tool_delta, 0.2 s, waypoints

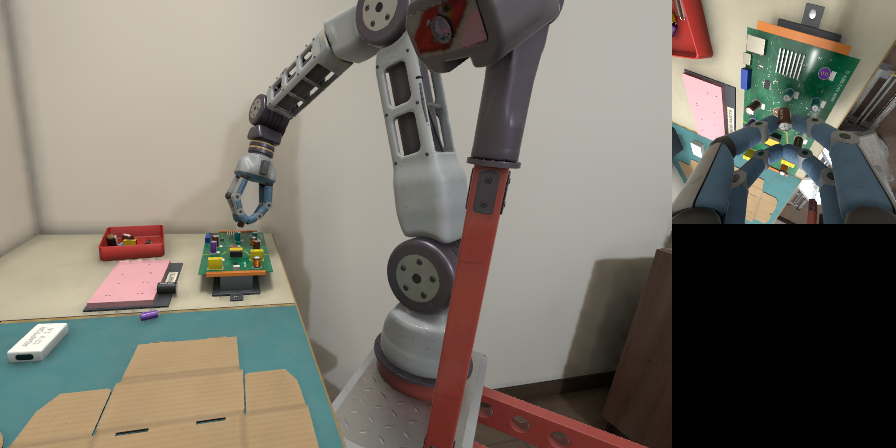R -195 224 814, -14 94 -31, 82 29 49, 10, tips 18 -12 146, 18 14 146, -18 4 143, -18 -7 144. Base. Camera 1129, 2 26 96, 100 -8 0

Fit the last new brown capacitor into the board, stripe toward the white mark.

R488479509487488530490t500517491i500474488m500484491r500517491 B500500500
